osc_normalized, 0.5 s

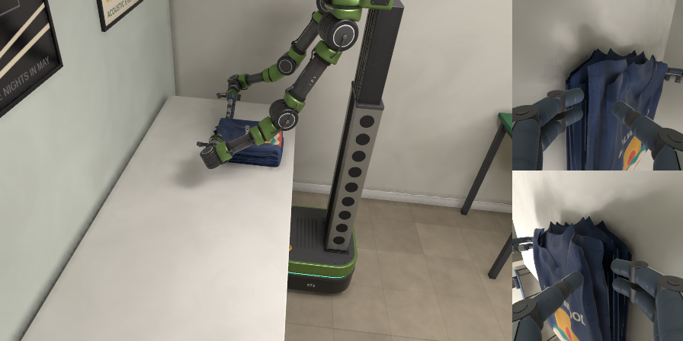R 534 -151 87, 4 74 -67, 4 -67 -74, 30, tips 0 -24 145, 12 23 146, -12 24 146. L 535 153 87, 4 -74 -67, -4 -67 74, 31, tips 0 25 146, 12 -23 147, -12 -23 147. Base. Camera 251 1764 1175, 5 -80 -59, -99 -10 5

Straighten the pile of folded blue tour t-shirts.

[-0.004, -0.166, 0.029, -0.005, -0.093, 0.000, 0.52, 0.000, 0.000, 0.000, 0.000, 0.000, 0.000, 0.000, 0.000, 0.000, -0.007, 0.168, 0.034, -0.004, -0.098, 0.002, 0.51, 0.000, 0.000, 0.000, 0.000, 0.000, 0.000, 0.000, 0.000, 0.000, 0.000, 0.000, 0.000]
